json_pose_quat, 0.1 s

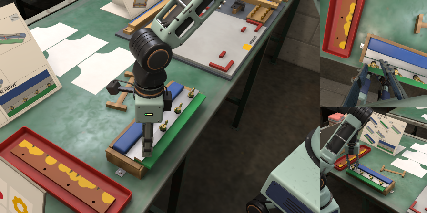R 377 257 914, 0 0 -100, 78 -62 0, 44. Base. Camera 12 571 1520, 51 -49 -70, -65 -75 5
{"arm": {"position": [0.377, 0.257, 0.914], "rotation": [0.001, -0.900, -0.436, 0.001], "gripper": 0.044}, "base": [0.000, 0.000, 0.000]}

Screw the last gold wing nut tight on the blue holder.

{"arm": {"rotation": [0.001, -0.763, -0.646, 0.001]}}
